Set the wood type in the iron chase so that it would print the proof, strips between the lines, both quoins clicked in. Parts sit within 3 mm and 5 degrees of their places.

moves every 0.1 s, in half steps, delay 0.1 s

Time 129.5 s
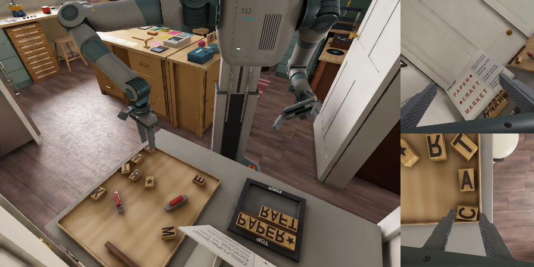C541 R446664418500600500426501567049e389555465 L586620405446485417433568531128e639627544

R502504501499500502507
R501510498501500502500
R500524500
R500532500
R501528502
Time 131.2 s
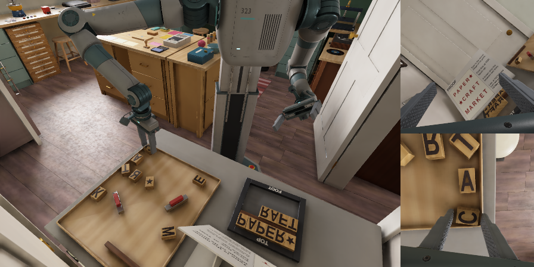C541 R446670418499600500426499567056e390558462 L586620405446485417433568531128e639627544

R502496501500500500481
hold
hold
hold
R502490501
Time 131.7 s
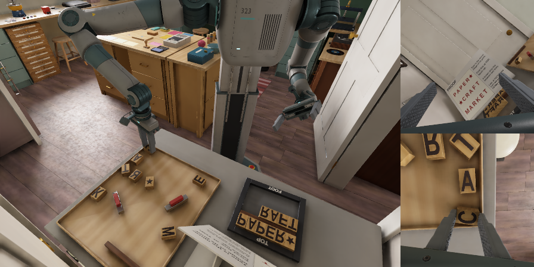C541 R446669417499600500426499567044e390558462 L586620405446485417433568531128e639627544

R502472501500500500490
R512454495500494500500
R529440485500486500500
R559438466500470500500
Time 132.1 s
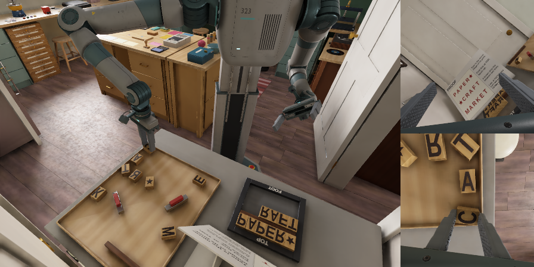C541 R447666417499600500426499567044e390557463 L586620405446485417433568531128e639627544

R590444441500454500500
R618458422500440500500e539546370
R638472409500430500500e560552336
R648484405502426501500
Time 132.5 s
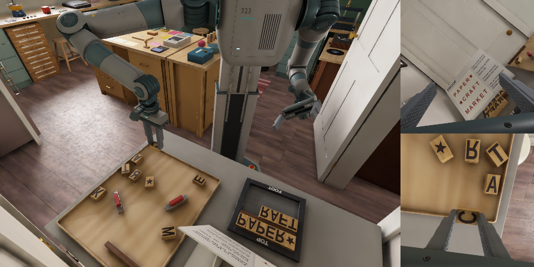C541 R459657409500600500413500549044e392560452 L586620405446485417433568531128e639627544

R651492402500424500500
R650496403500424500500
R650498403498424499500e617532343
R652498404498424499500e627524352
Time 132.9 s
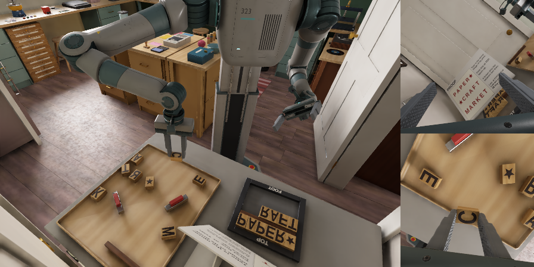C541 R483656393499600501400499509044e407569423 L586620404446485417433568531128e639627544

R652498402498424499500e632512361
R652500404498424499500e639510376
R652502404498424499500e644504387
R650508403499424498500e649504401
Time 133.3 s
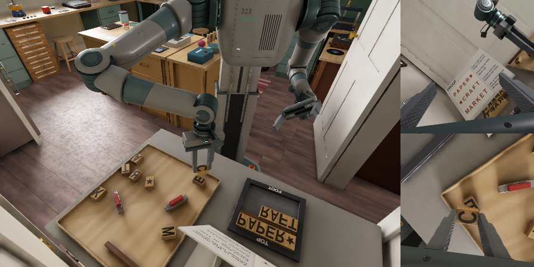C541 R507656377499600501406499466044e428572400 L586620404446485417433568531128e639627544

R651516402499424498500
R648520403499424498500
R643524408498428499500
R625522420498436499500
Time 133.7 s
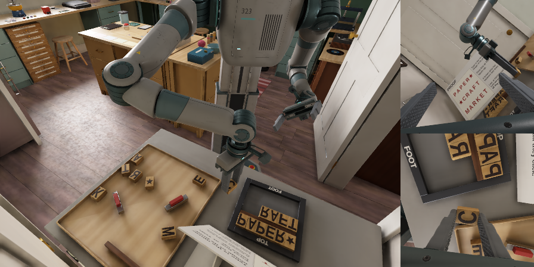C541 R532658361499600501429500429044e453573384 L586620404446485417433568531128e639627544

R598518437498450499500
R563512459498466499500
R531506477
hold
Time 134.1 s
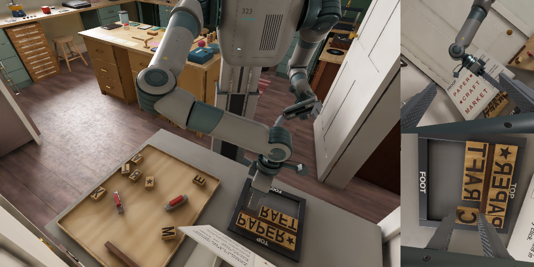C541 R550662350499600501455500411044e473574378 L586620404446485417433567531128e639627544

hold
hold
hold
hold
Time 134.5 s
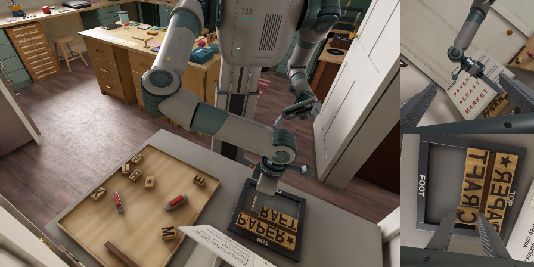C541 R552662348499600500457500410044e475574378 L586620405446485417433568531128e639627544

hold
R497498503
R497498505
hold
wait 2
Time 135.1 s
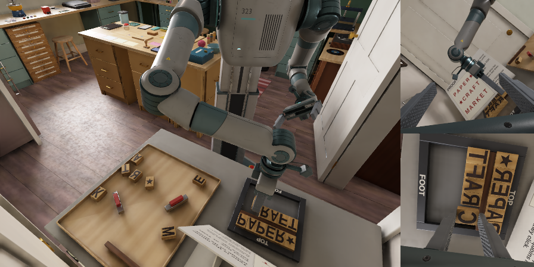C541 R551662349499600500457500410044e475574378 L586620405446485417433568531128e639627544

R498516501
R497532503501498498500
R497540503
R498534501
R501522496498500499500
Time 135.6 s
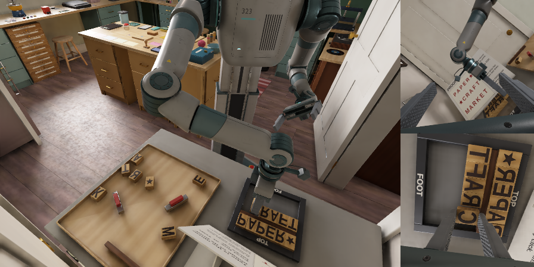C541 R551666349500600501458500409044e475576379 L586620405446485417433568531128e639627544

R503514490
hold
hold
hold
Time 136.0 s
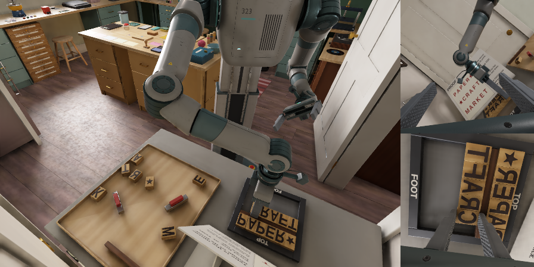C541 R551670348500600500458500409044e476578379 L586620405446485417433568531128e639627544

hold
hold
R502498501
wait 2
R502498501500500500510
R499498502500500500505
hold
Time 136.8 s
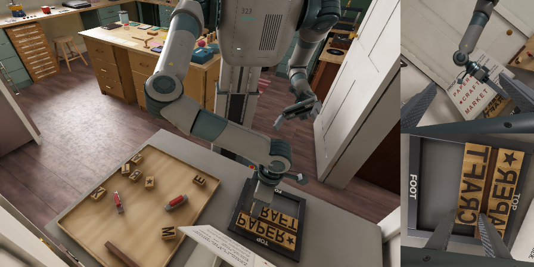C541 R551670347500600500458500409053e476578379 L586620405446485417433568531128e639627544

R498498499
R499492502
R499484502
R499474502
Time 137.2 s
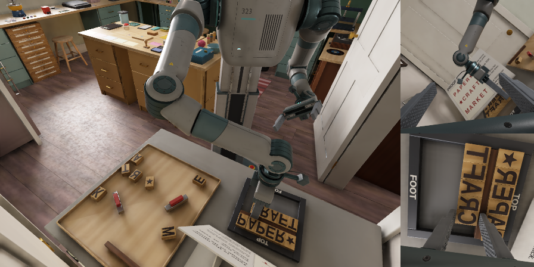C541 R551670347500600500458500409049e476578379 L586620404446485417433568531128e639627544

R495468503501502498500
R481456507501514498500
R459448514500532500500
R422446523500558500500
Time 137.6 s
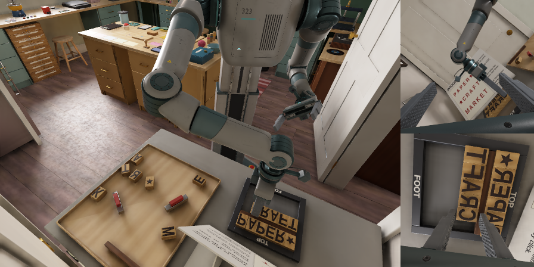C541 R551665348500600500456500410049e474576378 L586620405446485417433568531128e639627544

R390454533500584500500
R364468538500604500500e366488545
R352482543500614500500e360494558
R347492546502618501500e362498569
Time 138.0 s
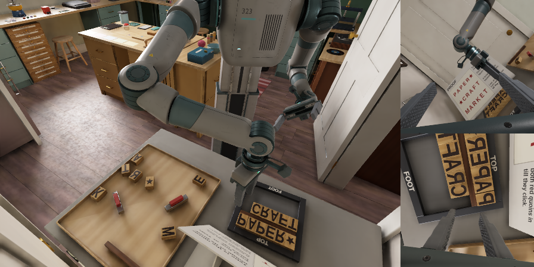C541 R536657351500600499424500435049e458573382 L586620405446485417433568531128e639627544

R345496546502620501500
R345498546502622501500
R345500546500622500500
R345504546500622500500
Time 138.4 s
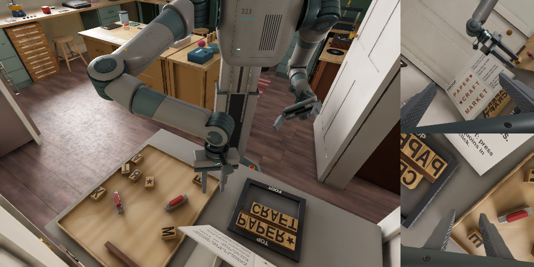C541 R510657358500600500400500497049e435573394 L586620405446485417433568531128e639627544

R345508546500620500500e391492605
R345516546502620501500e401488606
R347522544502620501500
R352526543502618501500
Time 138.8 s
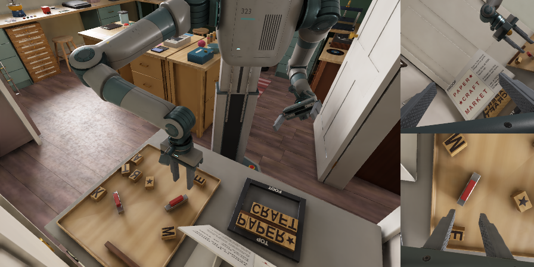C541 R485658365501600499421501561049e416572412 L586620405446485417433568531128e639627544

R361528541501610502500
R385524536499590502500
R414518527499568502500
R450510516499540502500
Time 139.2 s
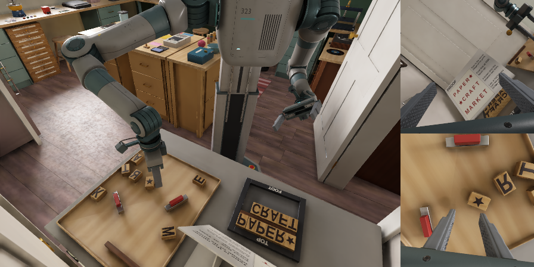C541 R462663371500600500472500596049e404571429 L586620405446485417433568531128e639627544

hold
R495498503500506500500
hold
hold
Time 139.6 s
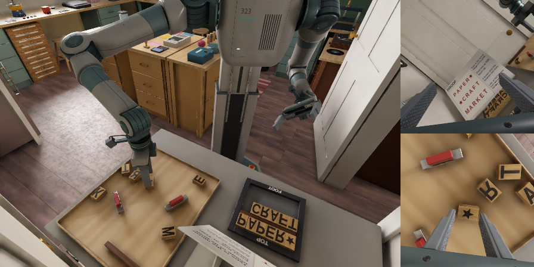C541 R455664373500600500490500599049e401570433 L586620405446485417433568531128e639627544

hold
R501498502
hold
R504498501
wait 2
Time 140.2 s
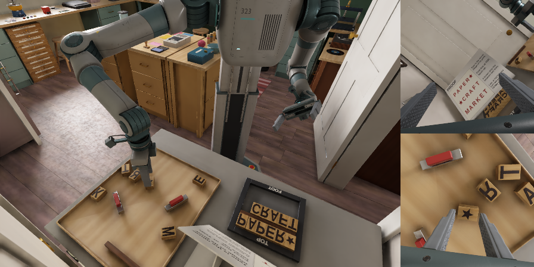C541 R455664373500600500490500599049e401570433 L586620405446485417433568531128e639627544

hold
R501502504499500502507
R501510504
R501522504
